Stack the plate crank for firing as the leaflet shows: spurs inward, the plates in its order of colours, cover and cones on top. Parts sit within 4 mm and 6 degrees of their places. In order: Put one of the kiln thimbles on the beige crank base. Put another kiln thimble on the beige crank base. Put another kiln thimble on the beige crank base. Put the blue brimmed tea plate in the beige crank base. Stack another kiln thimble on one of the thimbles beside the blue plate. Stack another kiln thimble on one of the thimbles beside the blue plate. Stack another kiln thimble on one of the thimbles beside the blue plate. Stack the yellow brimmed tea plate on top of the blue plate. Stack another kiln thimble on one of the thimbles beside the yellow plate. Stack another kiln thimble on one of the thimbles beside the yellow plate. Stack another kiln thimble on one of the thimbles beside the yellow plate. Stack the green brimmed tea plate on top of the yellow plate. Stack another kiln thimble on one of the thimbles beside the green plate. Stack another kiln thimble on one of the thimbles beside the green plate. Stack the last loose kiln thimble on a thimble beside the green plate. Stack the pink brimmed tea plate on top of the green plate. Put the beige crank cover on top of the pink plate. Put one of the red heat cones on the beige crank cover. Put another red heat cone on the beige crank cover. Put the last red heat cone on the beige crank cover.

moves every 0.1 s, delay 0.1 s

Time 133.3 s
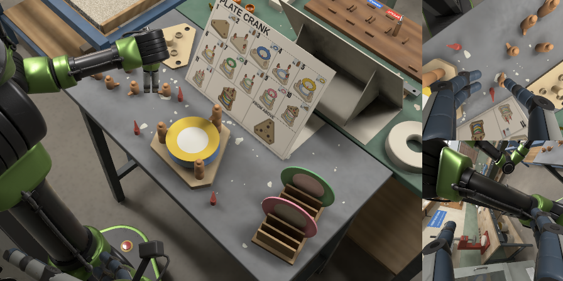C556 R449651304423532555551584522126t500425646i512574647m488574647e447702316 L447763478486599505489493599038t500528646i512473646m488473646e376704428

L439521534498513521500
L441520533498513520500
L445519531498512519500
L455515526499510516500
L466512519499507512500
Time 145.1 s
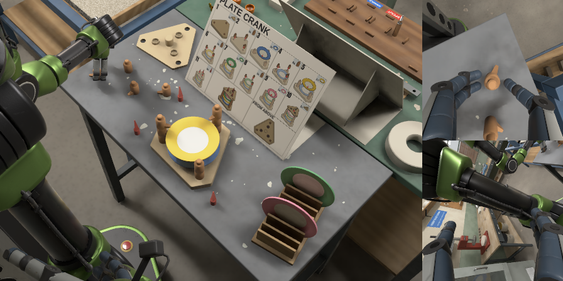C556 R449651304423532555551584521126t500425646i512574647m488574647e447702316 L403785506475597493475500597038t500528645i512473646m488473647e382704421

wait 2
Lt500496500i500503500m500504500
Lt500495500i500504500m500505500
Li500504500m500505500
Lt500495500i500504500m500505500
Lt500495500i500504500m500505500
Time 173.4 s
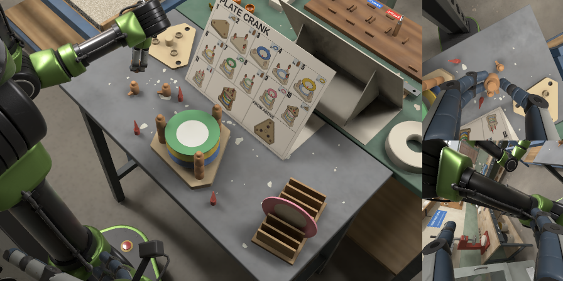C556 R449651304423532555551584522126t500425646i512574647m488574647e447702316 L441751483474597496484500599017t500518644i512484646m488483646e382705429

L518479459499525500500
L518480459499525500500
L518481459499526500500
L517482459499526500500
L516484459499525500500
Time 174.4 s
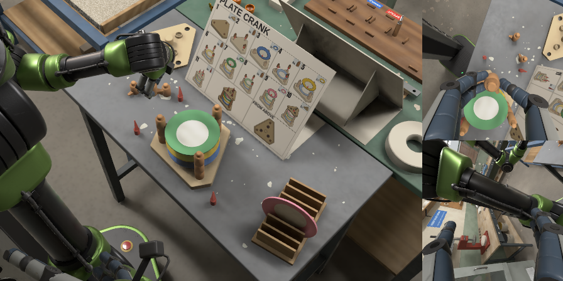C556 R449651304423532555551584522126t500425646i512574647m488574647e447702316 L457739449478596515555500583017t500518644i512484646m488483646e376704434

L508521474499522500500
L505523482499517500500
L502521490500511499500
L500515496500506499500
hold
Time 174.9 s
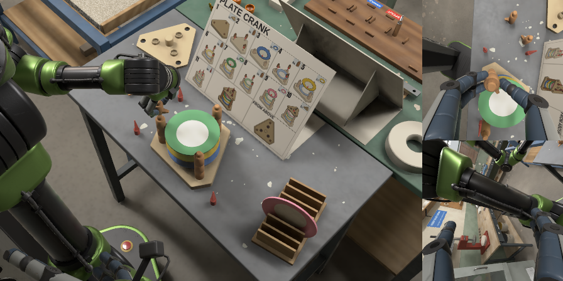C556 R449651304423532555551584522126t500425646i512574647m488574647e447702316 L460747442481596519572500569017t500518644i512484646m488483646e374704435

hold
hold
hold
L499502501498500499500
L499504502496500499500
L498507502496499499500
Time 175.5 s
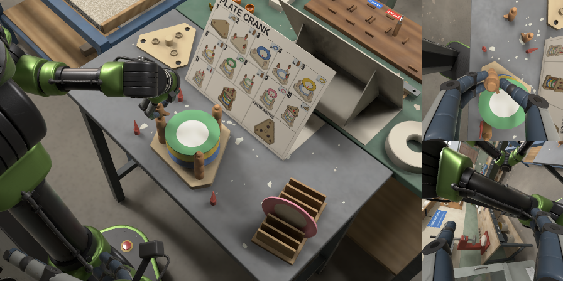C556 R449651304423532555551584522126t500425646i512574647m488574647e447702316 L460748442482597519573500568017t500518644i512484646m488483646e373704436

L498508502496499499500
L498510501
L498510501
L499509500
L499506500
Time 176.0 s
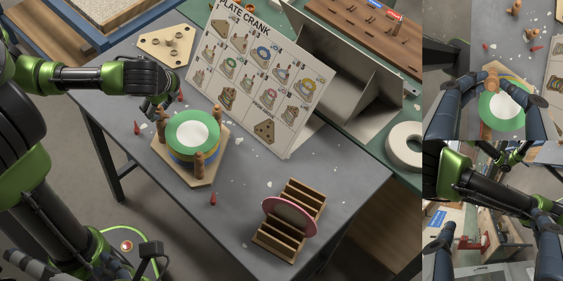C556 R449651304423532555551584522126t500425646i512574647m488574647e447702316 L460752442483598514572503569017t500518644i512484646m488483646e372704435

L499504500
hold
hold
hold
L498501501t500496499i500504499m500505499
Lt500499500i500501500m500501500
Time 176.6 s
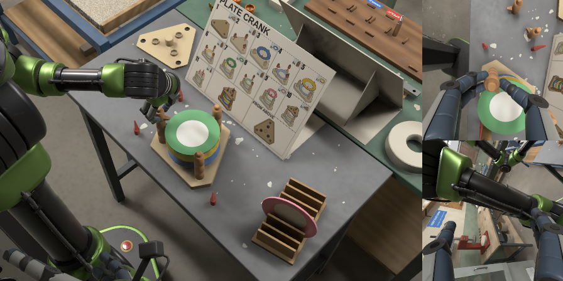C556 R449651304423532555551584522126t500425646i512574647m488574647e447702316 L460753442483598514573502569018t500519644i512484646m488483646e371704435

Lt500501500i500498500m500498500
Lt500503500i500497500m500497500
L499496501t500504500i500496500m500496500
L499488501t500508500i500491500m500492500
L499477500t500506500
L498469501500499500500
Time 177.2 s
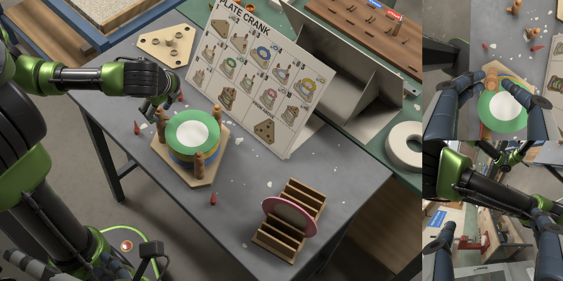C556 R449651304423532555551584522126t500425646i512574647m488574647e447702316 L460752442483598514572502569031t500525645i512477646m488477646e371704435

L497466503500498500500
L495469508500495500500t500501500
L490480517500491500500i500499500
L486493528501486501500
L480507538501482501500t500500501
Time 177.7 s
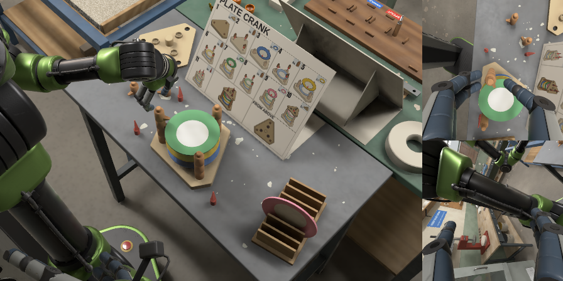C556 R449651304423532555551584522126t500425646i512574647m488574647e447702316 L458741445483598513568502573037t500528645i512473646m488473646e372704435

L476518545501478501500
L474527549501476501500
L474532550502476501500
L474537549502476501500
L474541548502475501500
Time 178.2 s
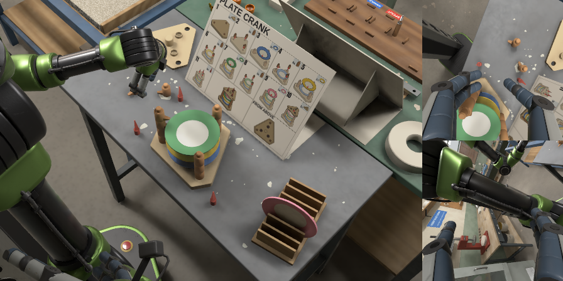C556 R449651304423532555551584521126t500425646i512574647m488574647e447702316 L449749463478597507542503591038t500528646i512473646m488473646e369703430

L474543548502475501500
L474544549502475501500
L475543548502476501500
L476540546502478501500
L479532538502482501500
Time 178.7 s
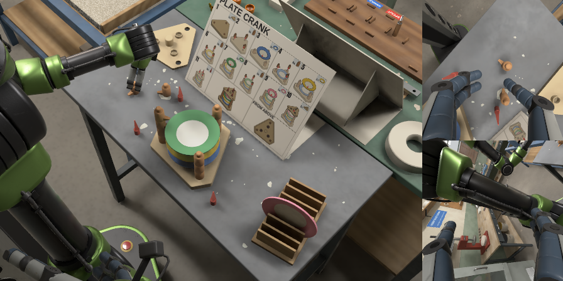C556 R449651304423532555551584521126t500425646i512574647m488574647e447702316 L438766482475597500509502600038t500528646i512473646m488473646e374704426

L485523529502487500500
L490514517502492500500
hold
hold
hold
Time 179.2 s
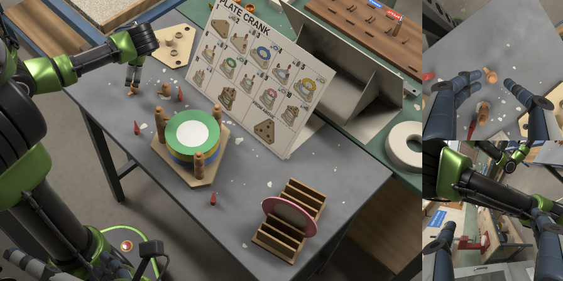C556 R449651304423532555551584521126t500425646i512574647m488574647e447702316 L433774491474597498494500600038t500528646i512473646m488473646e379705426

hold
hold
L500506501
L501512500
L501521500
L500526500
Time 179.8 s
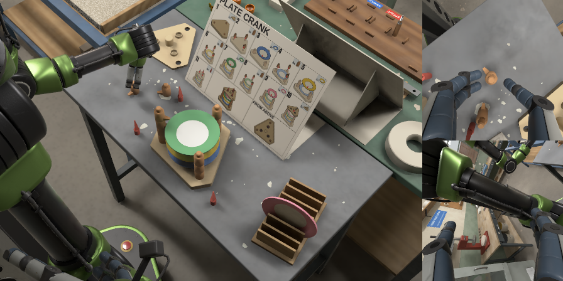C556 R449651304423532555551584522126t500425646i512574647m488574647e447702316 L434776491474597498494500600038t500528646i512473646m488473646e380705427

L500526500
L500521500
L499513500
hold
hold
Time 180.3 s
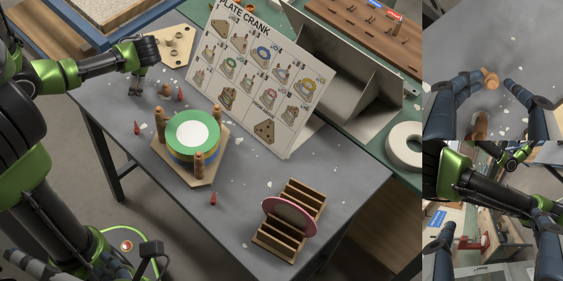C556 R449651304423532555551584521126t500425646i512574647m488574647e447702316 L434785491474597498494500600038t500528646i512473646m488473646e382705428

hold
L499500500
hold
Lt500495500i500504500m500504500
hold
Lt500494500i500504500m500504500
Lt500494500i500504500m500504500
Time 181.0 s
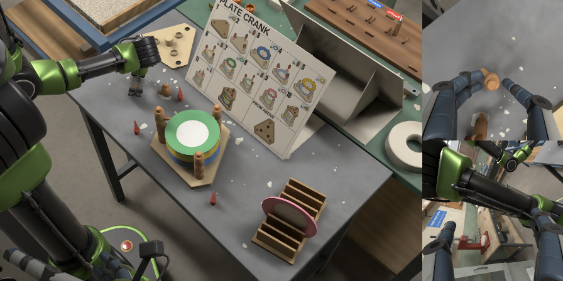C556 R449651304423532555551584522126t500425646i512574647m488574647e447702316 L434785491474597498494500600032t500525646i512476646m488476646e382705428

Lt500494500i500504500m500504500
Lt500494499i500504500m500504500
Lt500494499i500504500m500504500
Lt500499500i500501500m500499500
Lt500496499i500502499m500503499
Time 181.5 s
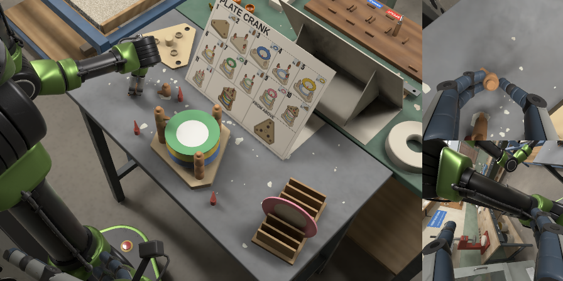C556 R449651304423532555551584521126t500425646i512574647m488574647e447702316 L434785491474597498494500600020t500517646i512480646m488480647e382705428

Lt500492497i500505498m500506498
L499499500t500489495i500508497m500509497
L499497500t500490496
L500491499i500509498
L502483498
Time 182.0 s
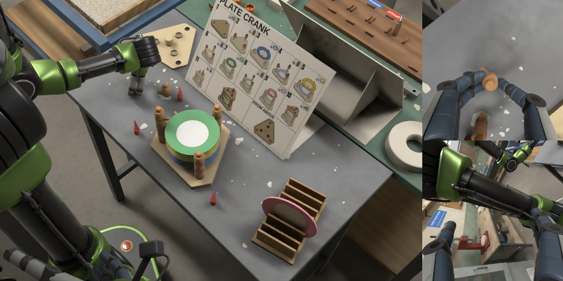C556 R449651304423532555551584521126t500425646i512574647m488574647e447702316 L434785491474597498494500600018t500515645i512480646m488481646e382705428

L508474493
L517466487500501500500
L528461479
L539460472500502500500
L546460466499502500500
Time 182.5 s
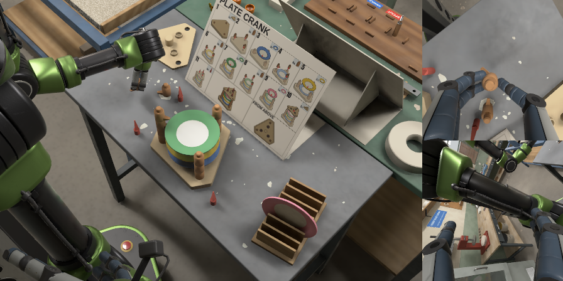C556 R449651304423532555551584522126t500425646i512574647m488574647e447702316 L439775488474597499494500600017t500515645i512481647m488481646e381705428

L550462462499503500500
L553463461
L554464461499502500500
L555464461499502500500
L557466462499503500500
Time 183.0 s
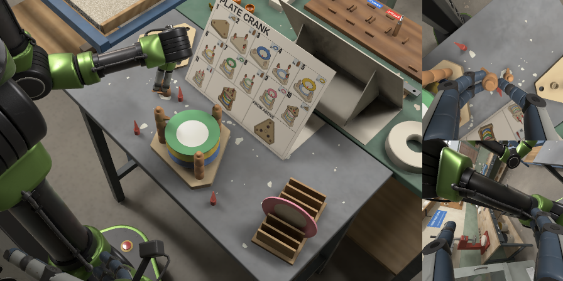C556 R449651304423532555551584522126t500425646i512574647m488574647e447702316 L459760474474597500498499600017t500515645i512481647m488481646e391705433

L558467463
L559469464499502500500
L558473465499502500500
L555479467500502500500
L546488472500502500500
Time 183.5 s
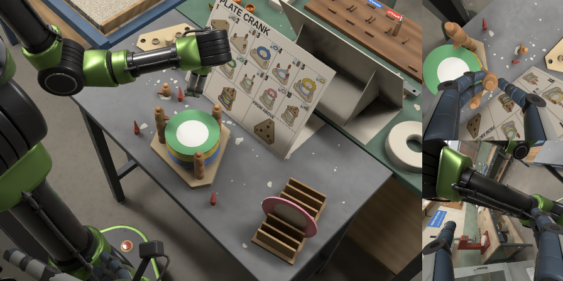C556 R449651304423532555551584522126t500425646i512574647m488574647e447702316 L483747460474596501501500600017t500515645i512481647m488481646e412702435

L534499479
L521506487499501499500
L511510493
L504509498
hold
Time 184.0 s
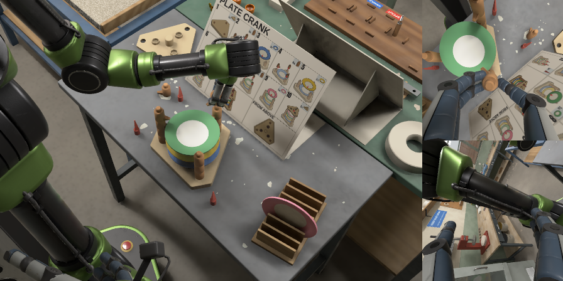C556 R449651304423532555551584522126t500425646i512574647m488574647e447702316 L498747452473596501503500600017t500515645i512481647m488481646e425698433

L499502500
hold
Lt500492498i500509497
hold
hold
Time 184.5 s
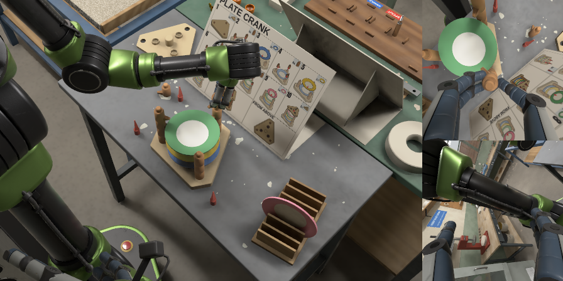C556 R449651304423532555551584522126t500425646i512574647m488574647e447702316 L498748451474597501503500600018t500516645i512481647m488481646e426698433

hold
L498499501
L498499502
hold
hold
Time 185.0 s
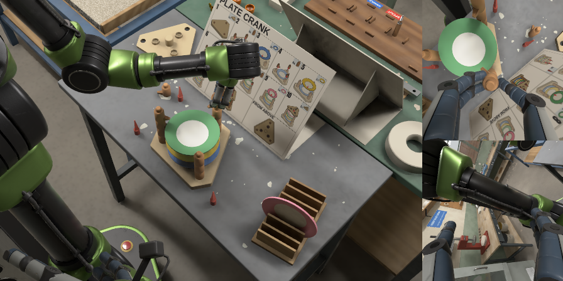C556 R449651304423532555551584522126t500425646i512574647m488574647e447702316 L498748451474597501503500600018t500516645i512481646m488481646e425698433

hold
L499501501499499499500
L499503502499498499500
L499506503498496499500
L499509503498496498500
L499510502
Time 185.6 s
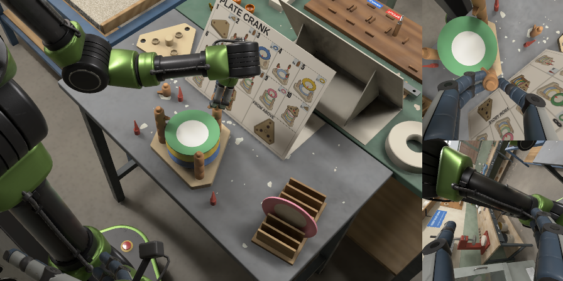C556 R449651304423532555551584522126t500425646i512574647m488574647e447702316 L498749452475597499501502600018t500516645i512481646m488481646e425698433

L499510501
L499509500
L499506500
L499504500
hold
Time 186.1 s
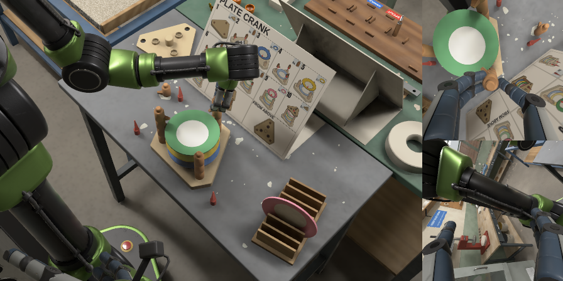C556 R449651304423532555551584522126t500425646i512574647m488574647e447702316 L498753452476597497499502600018t500516645i512481646m488481646e425698434

L498500501
hold
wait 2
L499500501t500496498i500505498m500504499
L499501500t500499500i500501500m500501500
Lt500501500i500498500m500498500
